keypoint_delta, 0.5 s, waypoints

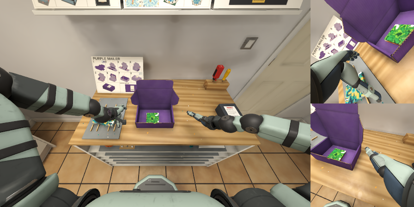R 183 526 285, -66 74 -11, 11 24 96, 23, tips 47 87 62, 22 120 81, 4 126 89, -15 121 82. L -202 551 347, 1 100 1, -11 1 -99, 81, tips 13 25 95, 18 -103 96, 3 -104 97, -11 -104 93. Base. Head 0 50. Camera 1522, 0 77 64, 100 0 0

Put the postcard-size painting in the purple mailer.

R499500500499498496500501505t500500500i500500500m500503496r500500500 L345544542492501501509501498t500500500i500500500m500500500r500500500 B500500500 E501500
